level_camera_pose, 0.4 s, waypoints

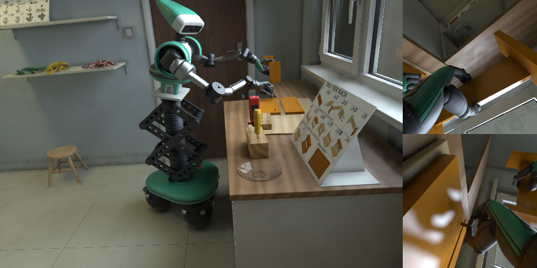R 428 508 1905, 79 54 -28, 33 0 94, 0, tips 17 36 107, 19 54 108, 6 45 63, -10 43 56, -22 42 51. L 469 346 2110, 100 -1 -1, -1 -100 -1, 54, tips 15 -12 124, 24 -81 125, 7 -81 126, -10 -43 56, -22 -42 51. Base. Camera 1291, -3 36 93, 100 9 0
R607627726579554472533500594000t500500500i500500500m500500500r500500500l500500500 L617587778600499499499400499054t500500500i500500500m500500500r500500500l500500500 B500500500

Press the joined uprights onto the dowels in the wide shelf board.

R607629726579554472533501594000t502513493i503489493l501499501 L617586778600499499499400499039t501471494i499518497m499517495r500501500l501500500
